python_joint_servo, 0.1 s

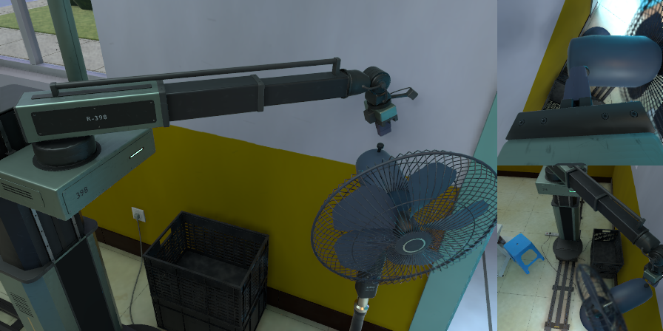R joints -40 228 228 0 -69 0, 757 594 1223, 28 23 -93, 64 -76 0, 0. Torso joints 923. Base. Camera 815 -568 1782, -35 77 -54, 91 41 0
arm.servo_j([-0.699, 0.228, 0.228, 0.000, -1.198, -0.002])
arm.gripper.move(0.000)
torso.move(0.923)
base.move(0.000, 0.000, 0.000)

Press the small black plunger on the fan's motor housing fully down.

arm.servo_j([-0.696, 0.229, 0.229, -0.003, -1.193, 0.000])
